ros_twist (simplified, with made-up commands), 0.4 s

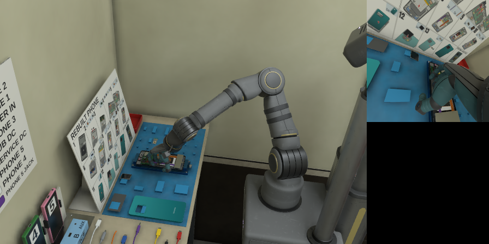R 484 12 41, -3 16 -99, 84 -53 -11, 26, tips 13 13 91, 14 66 91, 5 36 62. Base. Camera 265 979 928, 12 -81 -57, -99 -16 3

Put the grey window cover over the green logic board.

twist: {linear: {x: 0.081, y: 0.086, z: -0.007}, angular: {x: -0.05, y: -0.06, z: -0.69}}
gripper: {position: 0.026}
thumb: {thumb_x: 0.000, thumb_y: 0.000, thumb_z: 0.000}
index: {index_x: 0.000, index_y: 0.000, index_z: 0.000}
middle: {middle_x: 0.000, middle_y: 0.000, middle_z: 0.000}
cmd_vel: {linear: {x: 0.000, y: 0.000}, angular: {z: 0.000}}
